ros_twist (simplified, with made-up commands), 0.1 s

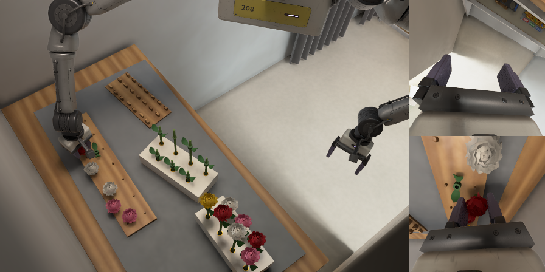R 388 -556 905, 0 0 -100, 90 -43 0, 40. L 253 337 956, 31 -14 -94, -42 -91 0, 94. Base. Camera 1001 1 2131, -53 -10 -84, -22 98 2

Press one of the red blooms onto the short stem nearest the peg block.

right_twist: {linear: {x: -0.021, y: 0.198, z: 0.106}, angular: {x: -0.02, y: -0.01, z: -0.49}}
right_gripper: {position: 0.038}
left_twist: {linear: {x: 0.000, y: 0.000, z: 0.000}, angular: {x: 0.00, y: 0.00, z: 0.00}}
left_gripper: {position: 0.094}
cmd_vel: {linear: {x: 0.000, y: 0.000}, angular: {z: 0.00}}
